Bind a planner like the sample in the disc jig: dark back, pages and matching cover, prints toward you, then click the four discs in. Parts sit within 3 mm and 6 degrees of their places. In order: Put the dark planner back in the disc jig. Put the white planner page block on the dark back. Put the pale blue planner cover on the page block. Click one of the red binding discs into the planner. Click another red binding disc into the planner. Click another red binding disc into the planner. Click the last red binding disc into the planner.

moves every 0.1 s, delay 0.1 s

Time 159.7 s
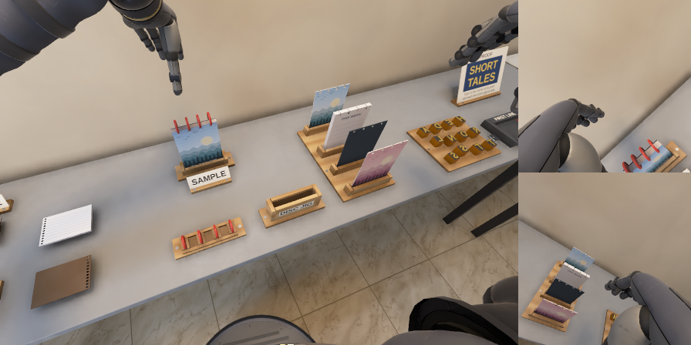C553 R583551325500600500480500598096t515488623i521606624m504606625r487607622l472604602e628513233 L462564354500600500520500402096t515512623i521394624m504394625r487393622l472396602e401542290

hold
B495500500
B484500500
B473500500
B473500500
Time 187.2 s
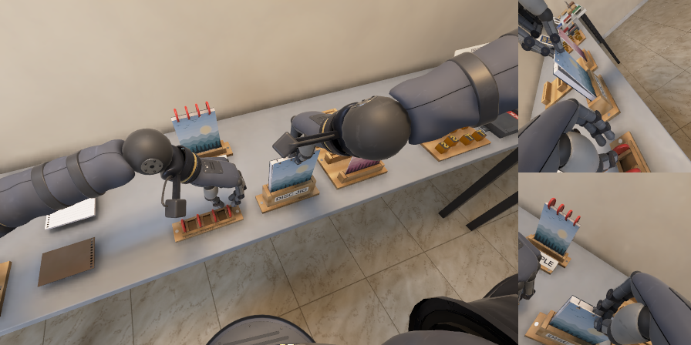C553 R520595327493599510473489596000t515541625i524552626m506554625r490542556l478542551e601510298 L482622317500600500406500465013t515468625i524440625m506440625r490460566l479460559e388578275

Rt500503499i500499499m500499499 L500501500
R500501500t500499500i500501500m500501500 L500502500
Rt500498500i500502500m500502500 L500504499
R500499500t500497500i500503500m500503500 L500505499
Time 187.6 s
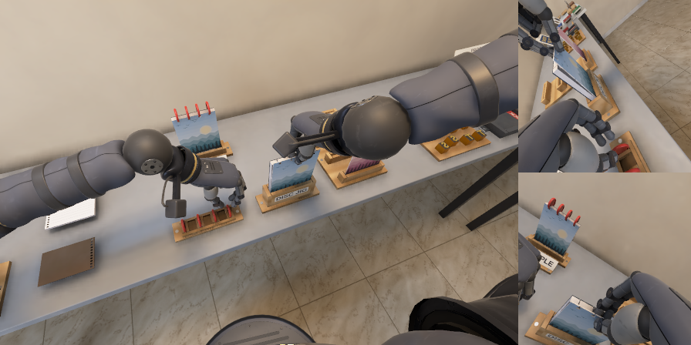C553 R520595327493599509473489596000t515540625i524553626m506555625r490542556l478542551e601510298 L482622317500600500406500465013t515468625i524440625m506440625r490460566l479460559e388578275

R500493500t500496500i500504500m500504500 L500506499
R501485500t500489500i500513500m500512500r500500503l501498502 L500506500
R508476501499499499500t500482500i499515500m500519501r500499504l500499503 L500506499
R517471503498498498500i500516500m500514501r500498507l501498506e525494470 L501505499
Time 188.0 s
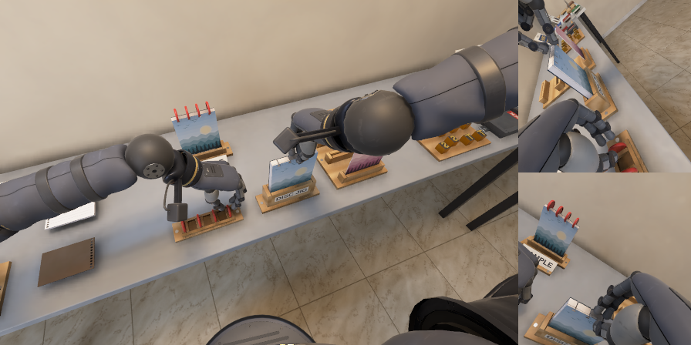C553 R521591327493599509473489596015t515532625i524562626m506563625r490542557l478541552e604507293 L482625317500600500406500465013t515468625i524440625m506440625r490460566l479460559e389579274

R529475506498498498500m500507500r500500504l500499503e536507465 L501504499
R541481508498498498500r500500504 L501504500
R547485510497498498500r500500502l500500502 L501504500
R548486510497498498500r500500502 L501503500
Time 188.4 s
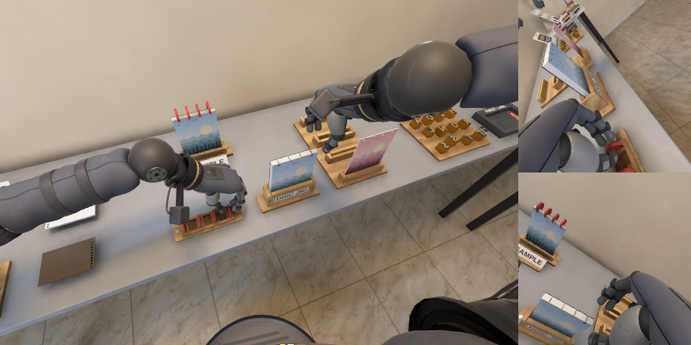C553 R535581330495600506470493595039t515520625i524574626m506574625r490541563l478540556e621514276 L483627317500600500406500465013t515468625i524440625m506440625r490460566l479460559e389580274

R548486510498497497500r500500502 L500503500
R548486509498497497500l500500502
R546487509497497497500r500499501 L500502499
R543489509497498497500r500499501
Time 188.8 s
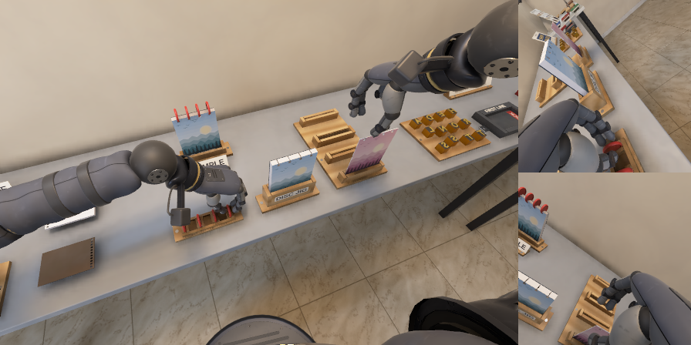C553 R555575334497600502466497594040t515519625i524575626m506574625r490541565l478540559e633536264 L483628317500600500406500465013t515468625i524440625m506440625r490460566l479460559e389581274

R537490507499499497500l501499501
R529491506
R521494504
R514496502
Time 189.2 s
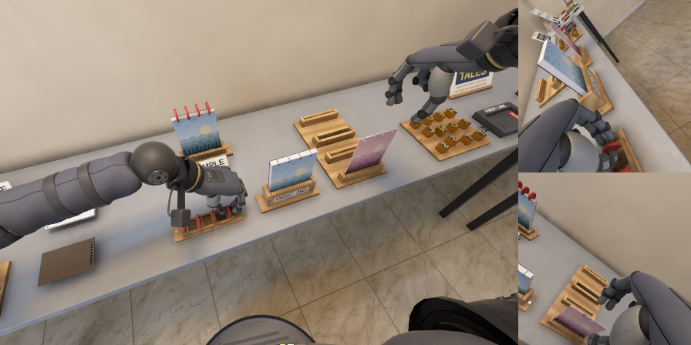C553 R569571337499600501464499593040t515519625i524575626m506574625r490540566l479539560e634550263 L483629316500600500406500465013t515468625i524440625m506440625r490460566l479460559e389581273

hold
hold
R500500500
hold
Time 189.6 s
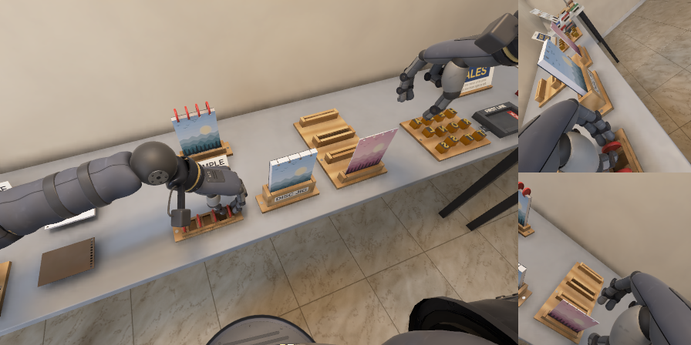C553 R572570337500600501465499594040t515519625i524575626m506574625r490540566l479539560e634554263 L483629316500600500406500465013t515468625i524440625m506440625r490460566l479460559e389581274

L500500500t500494500i500504500m500504500
L500501500i500505500m500505500
L500502500t500494500i500505500m500505500
Lt500494500i500505500m500506500
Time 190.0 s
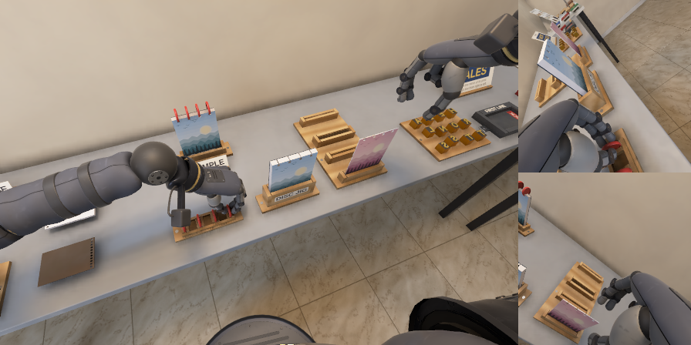C553 R572570337500600501465500594040t515519625i524575626m506574625r490540566l479539560e634553263 L483629317500600500406500465005t515463625i524443625m506444626r490460566l479460559e389581274

Lt500499500i500505500m500505500
Lt500493498i499503499m500503499
Lt501483493i498506497m500506496r500500498l500500498
L499501500t503473488i497509495m499510493r500500497
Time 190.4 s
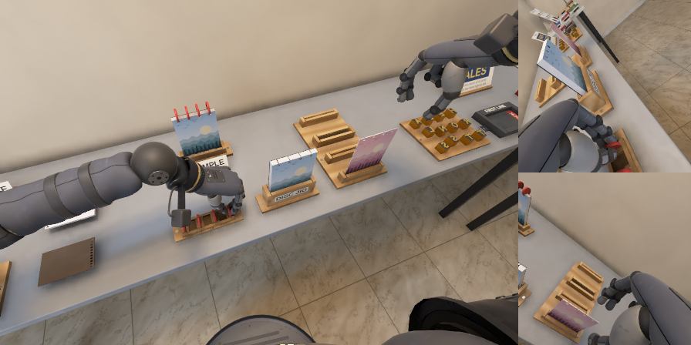C553 R572570337500600501465499594040t515519625i524575626m506574625r490540566l479539560e634553263 L483629317500600500406500465001t515462625i524446626m506446626r490460566l479460559e389581274

L499499500t503473488i497512495m499512493l500500497
L500493500i497513495m499513493r500500497
L500484500r500500497l501499498
L501470500500500499500l501499498
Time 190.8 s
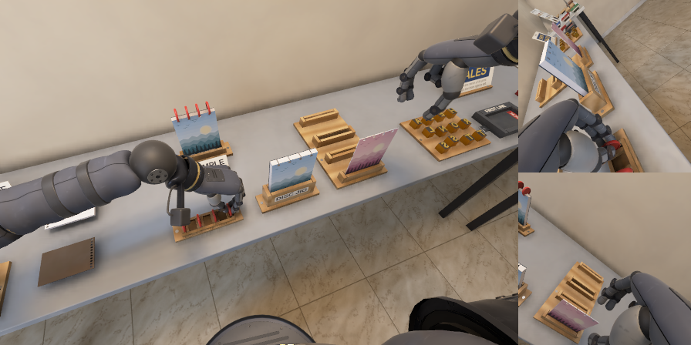C553 R572570337500600501465500594040t515519625i524575626m506574625r490540566l479539560e634553263 L483627317500600500406500465000t515460624i523445626m505446625r490460562l479460556e389581274

L501459501r500500497l501499498
L503453502500500499500e499476510
L506450503501500498500r500499497l500500498e502475512
L509449504501500498500e504476513
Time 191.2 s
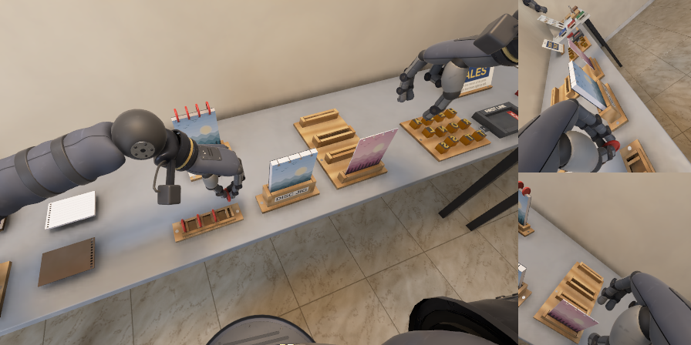C553 R572570337500600501465499594040t515519625i524575626m506574625r490540566l479539560e634553263 L484609317501600501406502465000t515460624i522445626m505446625r490460559l479459554e388573277

L511450504501501497500r500499498l500500498e508476514
L515455506e512479516
L521462508500500498500
L530474511501500498500r499499499l500499499
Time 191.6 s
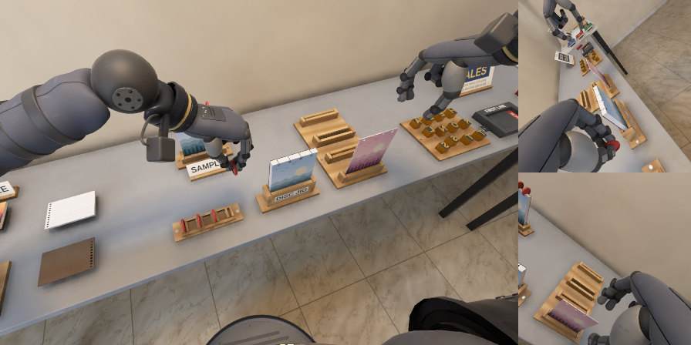C553 R572570337500600501465499594040t515519625i524575626m506574625r490540566l479539560e635553263 L491587320505600502406506465000t515460624i522445626m505446625r490459557l479459552e394561285

L537485514501500498500
L538495514501500498500
L533502513r500498499
L523511509
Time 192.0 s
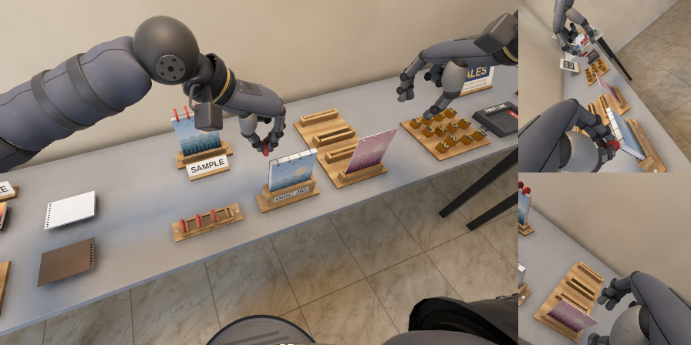C553 R572570337500600501465500594040t515519625i524575626m506574625r490540566l479539560e634553263 L505583325507600503406508465000t515460624i522445626m505446625r490458556l478458551e404560292

L513517505
L505517501
L501512500
L500506500
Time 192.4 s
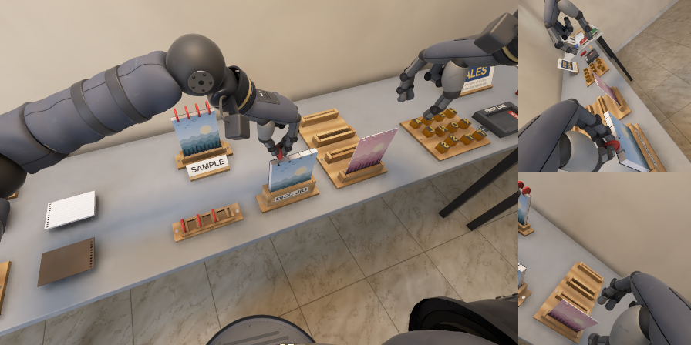C553 R572570337500600501465500594040t515519625i524575626m506574625r490540566l479539560e634553263 L510590327508600503407508465000t515460624i522445626m505446625r490457556l478458551e410563294

hold
hold
L499501499499503499500t502475489i498514494
L499502498499506499500
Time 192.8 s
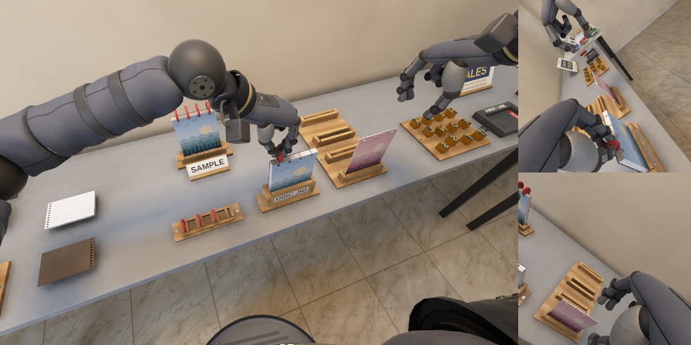C553 R572570337500600501465499594040t515519625i524575626m506574625r490540566l479539560e634553263 L510590327508600503406508466000t515460624i522445626m505446625r490457556l478458551e410563294

L499503499
L500504499
L500505500
L500506500e500499500
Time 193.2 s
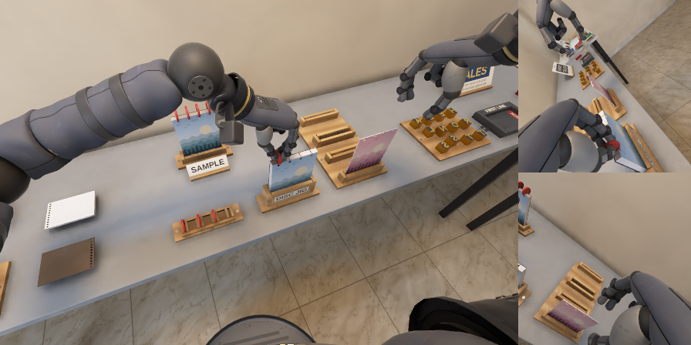C553 R572570337500600501465500594040t515519625i524575626m506574625r490540566l479539560e634553263 L510592326509600502405509470000t515460624i523446626m505446625r490457556l478458551e410565294

L499507500
L499507500
L499508500
L499511500500500501500
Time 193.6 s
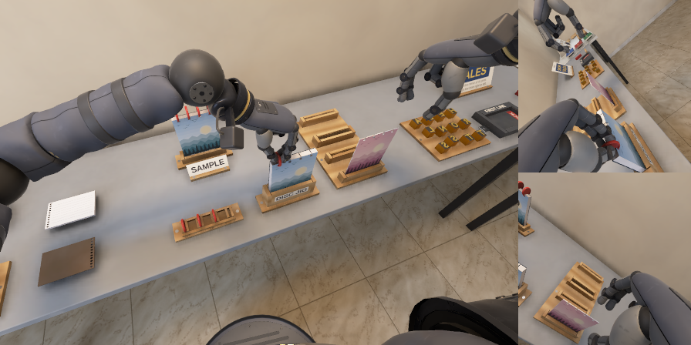C553 R572570337500600501465499594040t515519625i524575626m506574625r490540566l479539560e634553263 L510594327509600503405509470000t515460624i523446625m505446625r490457556l478458551e409565294

L499512500
Lt503474489i498512495
L499508500
L499504500
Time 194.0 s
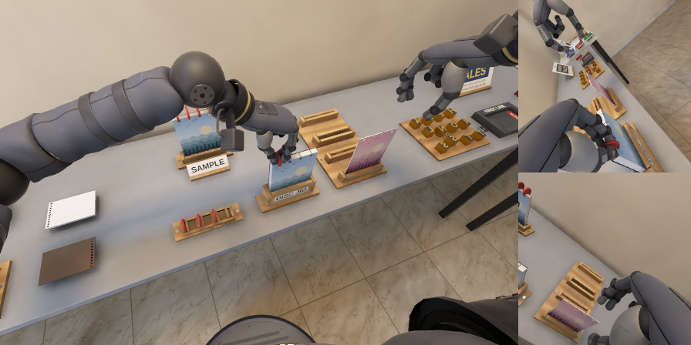C553 R572570338500600501465499594040t515519625i524575626m506574625r490540566l479539560e634554264 L510594327509600504405510470000t515460624i523446625m505446625r490457556l478458551e409566294

L499501501
L499498500
L499497500
L500496500
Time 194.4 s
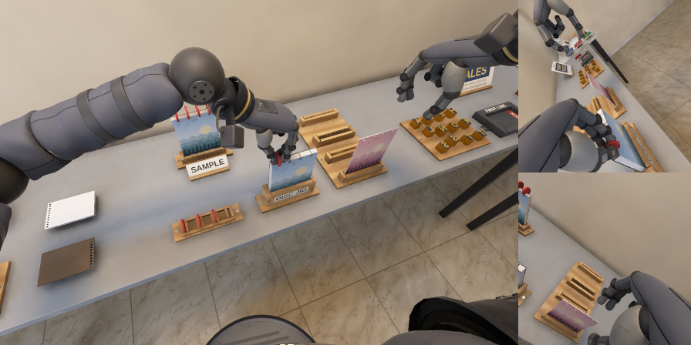C553 R572570337500600501465500594040t515519625i524575626m506574625r490540566l479539560e634553263 L510593326508600502405508470000t515460625i523445626m505446625r490457556l478458551e409565294

L500496500
hold
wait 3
L500501500t502480492i498510496m500510495
L500503500t501493498i499503499m500503499
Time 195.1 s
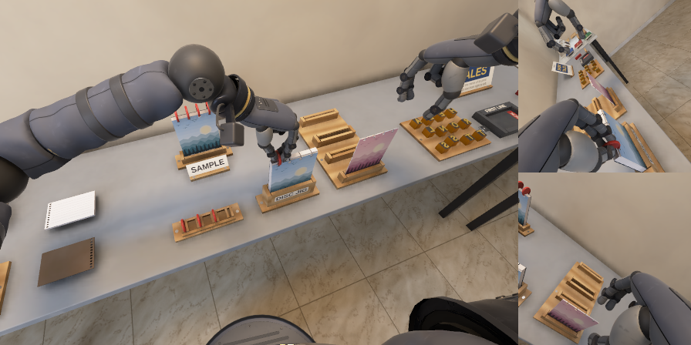C553 R572570337500600501465500594040t515519625i524575626m506574625r490540566l479539560e634553263 L510593327508600502405508470000t515460625i523445626m505446625r490457556l478458551e410565294

Lt500501500i500499500m500499500
L501501500t500502500i500498500m499498500
L502499500499500502500t500503500i500497500m500497500
L502497500499500503500t500503500i500496500m500496500
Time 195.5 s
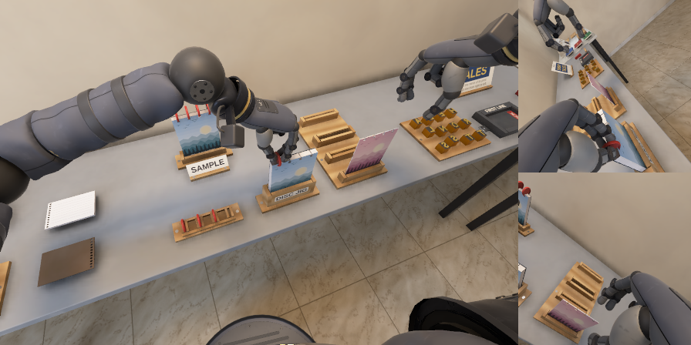C553 R572570337500600501465500594040t515519625i524575626m506574625r490540566l479539560e634553263 L510593327508600503405508470003t515462625i523444626m505444626r490457556l478458551e410565294

L501491500499500502500t500506500i500496500m500496500r500502504l500502504
L500485500t500504500m501497500r500501503l500501503
L495479498500500501500t500502500r500502507l501502506
L488477496r500501504
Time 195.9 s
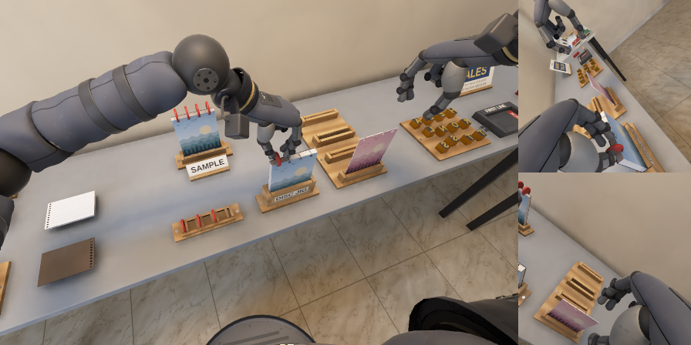C553 R572570337500600501465500594040t515519625i524575626m506574625r490540566l479539560e634553263 L510589327505600501405505470013t515468625i523439626m506440626r490458559l478460554e411560295

L475484491500499501500r500500504l500500503
L464494487t500499499r500500502l500500502
L456506485499499501500r500500502l500500502e462503477
L455515484499499501500
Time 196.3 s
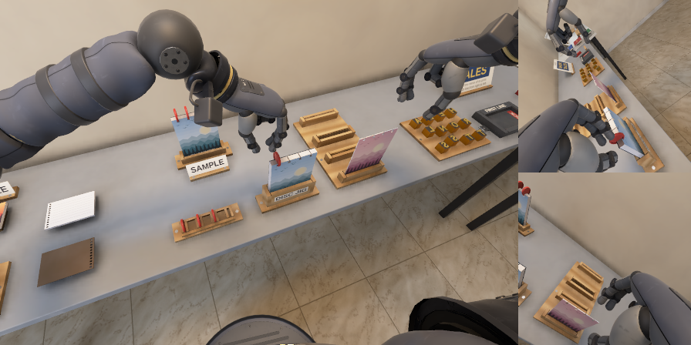C553 R572570337500600501465499594040t515519625i524575626m506574625r490540566l479539560e634553263 L500583323504600502405504469013t515467625i523439626m506439626r490459563l478460558e403559292

L462527486499498501500r500500502
L470538488m500500499r500501501
L475544490500499502500r500501501
L478546491500499502500
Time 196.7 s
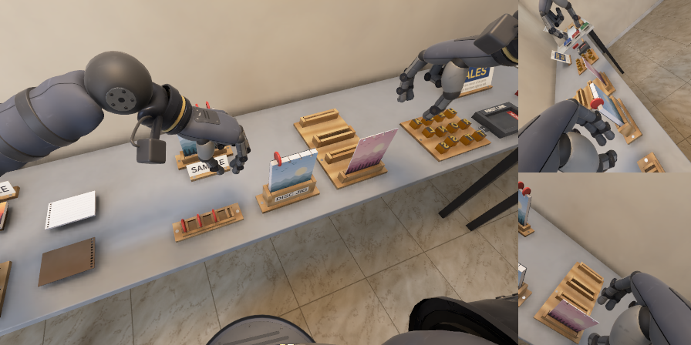C553 R572570337500600501465499594040t515519625i524575626m506574625r490540566l479539560e634554263 L484594317503600501406503467012t515467624i523439626m506440626r490459565l478461559e389565280

L482546492499499502500
L485543493499499501500
L490538496500499501500e494514486
L495534498e497511491
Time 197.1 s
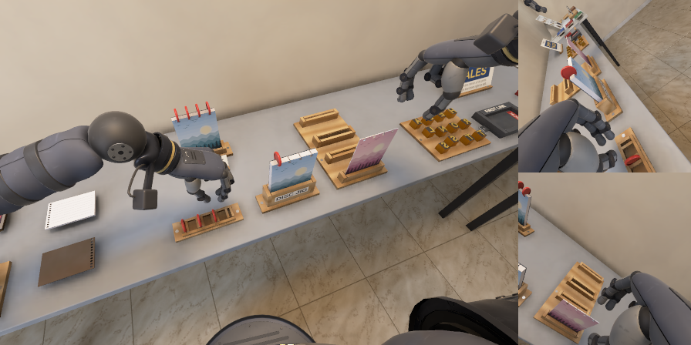C553 R572570337500600501465500594040t515519625i524575626m506574625r490540566l479539560e634553263 L476614314501600500406501466012t515467624i523439626m506440625r490460566l478461559e383574270

L499528499
L500522500
L500515500
L500509500
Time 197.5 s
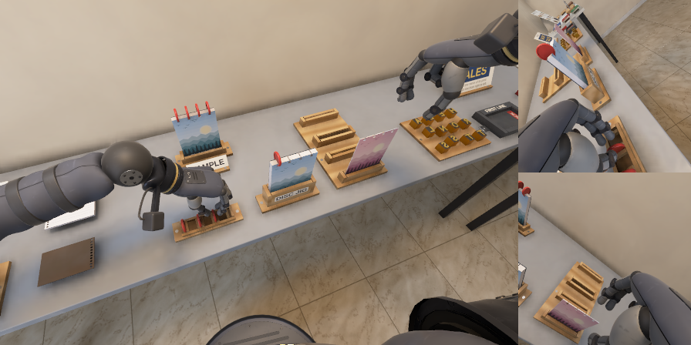C553 R572570337500600501465500594040t515519625i524575626m506574625r490540566l479539560e634553263 L474626313500600500406500465012t515467624i523439626m506440625r490460566l478461559e382578267

L500504500
hold
L500500500
hold
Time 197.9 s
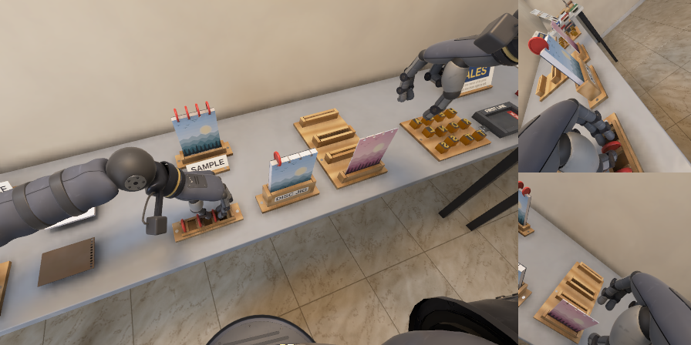C553 R572570337500600501465499594040t515519625i524575626m506574625r490540566l479539560e634553263 L474629313500600500406500465012t515467624i523439626m506440625r490460566l478461559e383580267

Lt500497500i500505499m500503500
L500500500t500496500i500506499m500504500
L500501500i500505500m500504500
Lt500496500i500504500m500504500
Lt500496500i500504500m500504500
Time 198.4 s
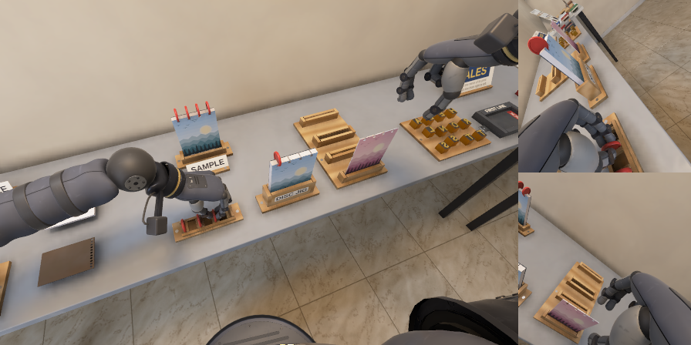C553 R572570337500600501465499594040t515519625i524575626m506574625r490540566l479539560e634553263 L474629313500600500406500465004t515463624i524444625m506443625r490460566l478461559e383580267

Lt500501500m500504500
Lt500496498i500502499m500501499
Lt502486495i498506498m499505497r500500498l501500499
L500499500t503476490i498509496m499508495r500500497l501500497
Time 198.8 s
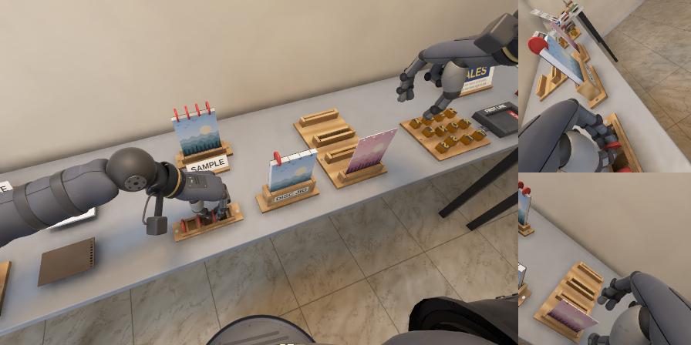C553 R572570337500600501465499594040t515519625i524575626m506574625r490540566l479539560e634553263 L474629313500600500406500465002t515463624i524446625m506446625r490460566l478461559e383580267

L500492500t503475489i497511495m499510494
L500483500t503477490i497512494m499511494r500500497
L501470501r500500497l500500498
L504458501l500500498
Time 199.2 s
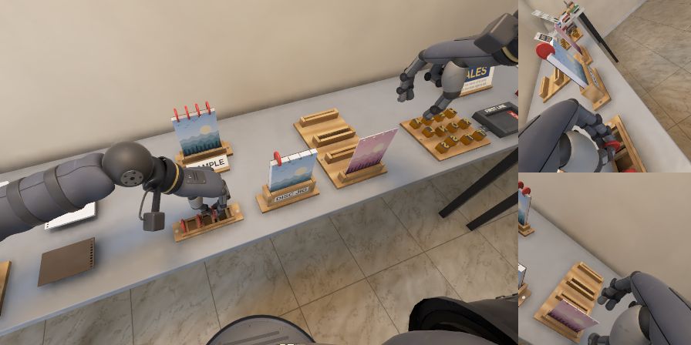C553 R572570337500600501465500594040t515519625i524575626m506574625r490540566l479539560e634553263 L474624314500600500406500465000t515460623i523446625m505446624r490460562l479461556e382578267

L509452503500500499500r500500497l500499498
L514451505500500498500
L518451507500500498500t503477490i498513495m501510495r500499497l500499498e511477521
L520452509501500498500
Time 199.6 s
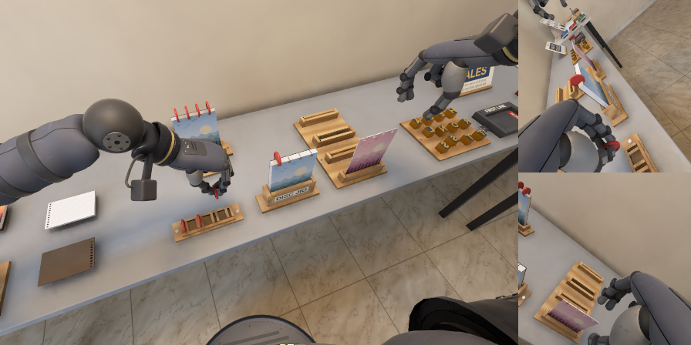C553 R572570337500600501465499594040t515519625i524575626m506574625r490540566l479539560e634553263 L479603315502600501406502465000t515460623i523446625m505446624r490460559l479460554e384571273

L523455510501500498500
L527459510r500499498l500499498
L535468513500500498500
L541479515501500498500
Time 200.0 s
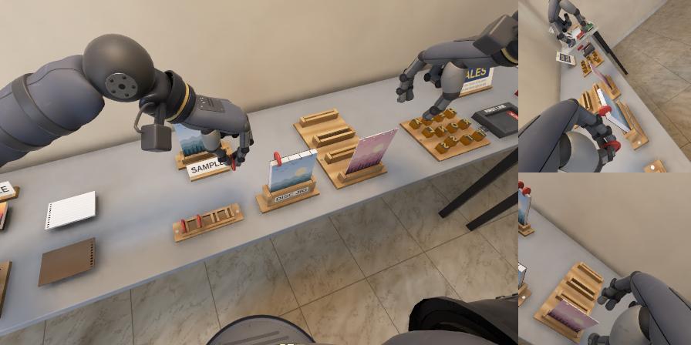C553 R572570337500600501465500594040t515519625i524575626m506574625r490540566l479539560e634554263 L492584321505600502406505465000t515460624i524446625m507446625r490459556l478458551e396560287

L544490517501500498500r499498499
L544498517501500498500e536494521
L539503514
L530508511
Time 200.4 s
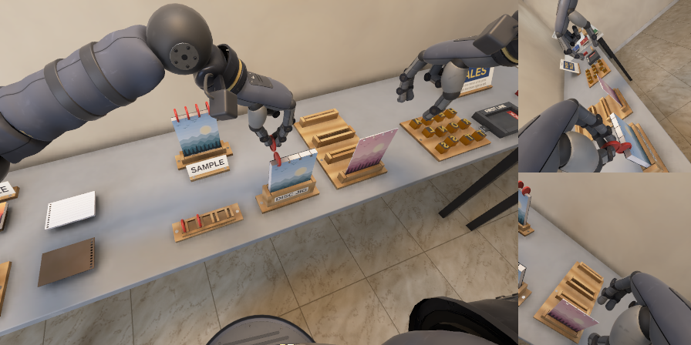C553 R572570337500600501465500594040t515519625i524575626m506574625r490540566l479539560e634553263 L509581327507600502406507465000t515460624i524446625m507446625r490457556l478458551e408557294

L518516506
L508522503
L502520501
L500514500
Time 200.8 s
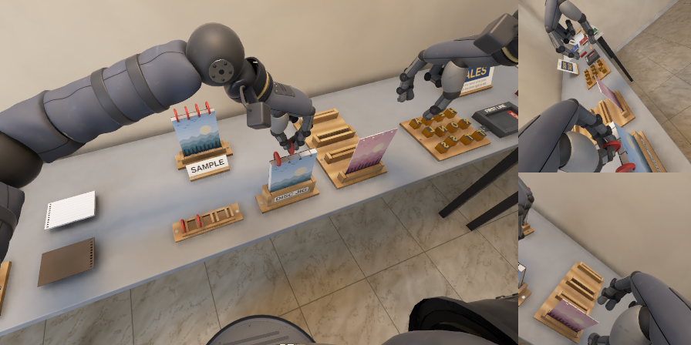C553 R572570337500600501465499594040t515519625i524575626m506574625r490540566l479539560e634553263 L516588329507600503407507465000t515460624i524446625m507446625r490457556l478458551e416560297

hold
hold
L499500500
hold
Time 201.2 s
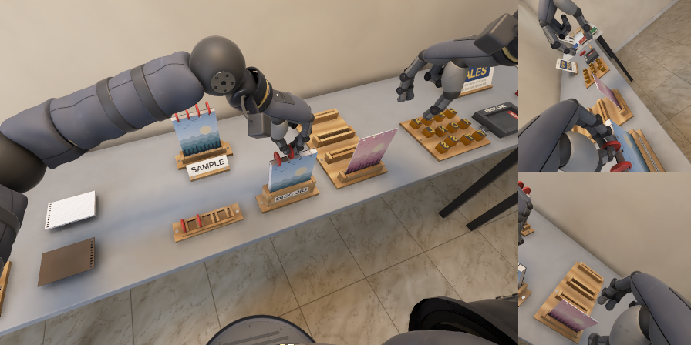C553 R572570337500600501465499594040t515519625i524575626m506574625r490540566l479539560e634553263 L516591329507600503407508465000t515460624i524446625m507446625r490457556l478458551e416562297

hold
hold
L500500499500498499500
L499501500500497499500
L499504500
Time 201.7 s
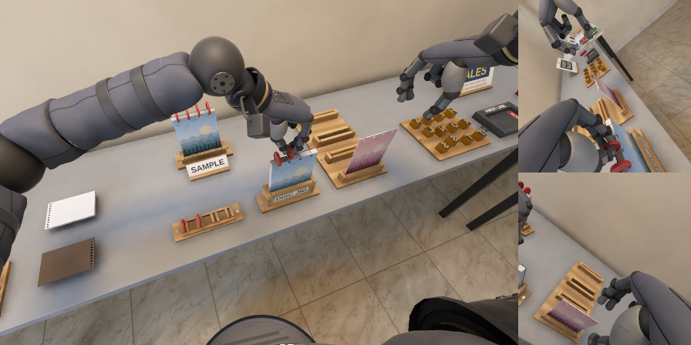C553 R572570337500600501465500594040t515519625i524575626m506574625r490540566l479539560e634553263 L516591329508600503407508464000t515460624i524446625m507446625r490457556l478458551e415562297

L500505500
L500506500
L500507500
L500507500
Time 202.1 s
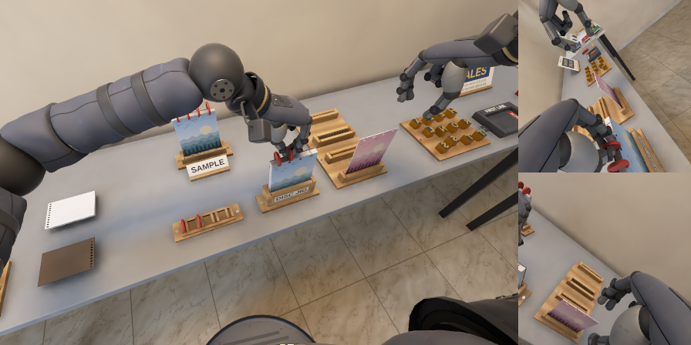C553 R572570337500600501465500594040t515519625i524575626m506574625r490540566l479539560e634553263 L516593329508600503408508463000t515460624i524446625m507446625r490457556l478458551e415564296

L500507499
L499509500
L499511500
L499512501
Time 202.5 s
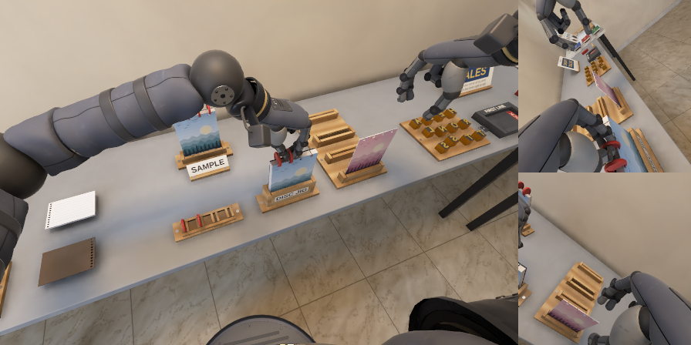C553 R572570338500600501465499594040t515519625i524575626m506574625r490540566l479539560e634554264 L516594330509600504408509463000t515460623i524446625m507446624r490457556l478458551e415565297

hold
L499508501
L499505500
L500502500
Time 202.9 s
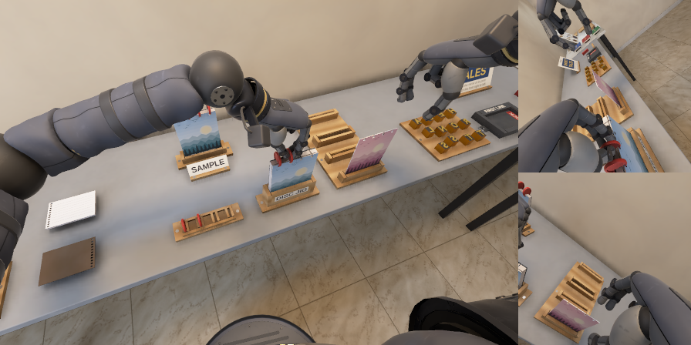C553 R572570338500600501465499594040t515519625i524575626m506574625r490540566l479539560e634554264 L516594330509600504408509463000t515460623i524446625m507446624r490457556l478458551e415565297

L500499500
L499497500
L499496500
L500496500
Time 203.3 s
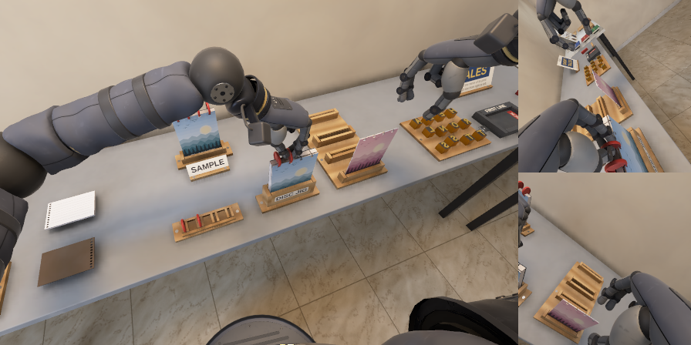C553 R572570337500600501465500594040t515519625i524575626m506574625r490540566l479539560e634553263 L516593329508600503408508463000t515460623i524446625m507446625r490457556l478458551e415564296

hold
hold
hold
L500502500t501488496i499506498m499506498
L500503500t499500500i500501500m500501500
